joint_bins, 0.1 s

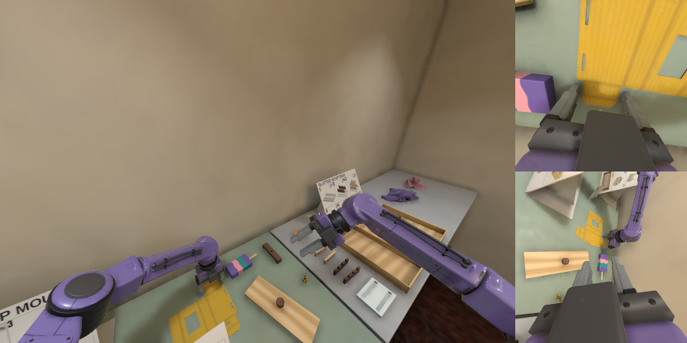R joints 85 50 105 88 -25 -86 -101, 543 -109 1171, -7 78 -62, 36 60 71, 38. L joints 86 28 66 63 -59 -77 -88, 607 211 872, 0 0 -100, -59 80 0, 77. Torso joints 835. Base. Camera 142 3 1587, 92 3 -39, 4 -100 0

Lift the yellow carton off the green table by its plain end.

128 128 128 128 128 128 128 104 128 128 128 128 128 128 128 209 128 128 128 128
